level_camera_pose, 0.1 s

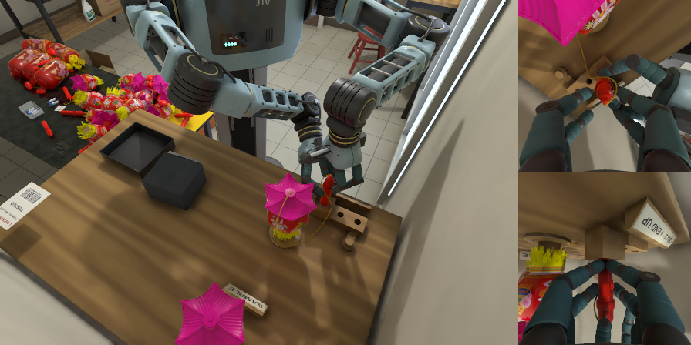R 155 592 415, 20 45 -87, 98 0 22, 1, tips 19 -8 130, 19 10 130, -19 15 131, -19 -14 130. L 175 536 414, 11 99 3, -34 1 94, 33, tips 18 24 131, 19 -25 131, -19 -24 131, -19 24 131. Base. Camera 1465, -1 78 63, 100 1 0
R539648354520545413598500522001t500500500i500500500m500500500r500500500 L544634354511599503466501594033t500500500i500500500m500500500r500500500 B500500500

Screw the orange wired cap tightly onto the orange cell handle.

R539648353520544412598500522000t500532476i500457460m500455462r500543464 L543634355509599506443501582032
